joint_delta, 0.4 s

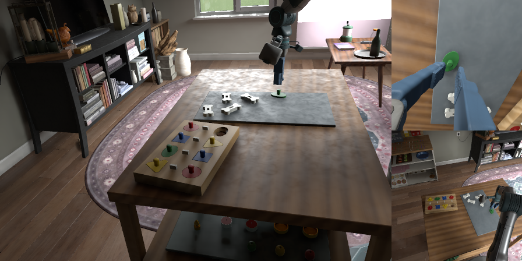R joints 34 42 90 5 49 -33, 541 -318 80, 2 7 -100, 8 99 8, 25. Torso joints 153. Base. Camera 483 920 529, 29 -83 -47, -96 -28 -8

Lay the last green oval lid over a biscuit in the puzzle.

R507510504496487496500 B500500500
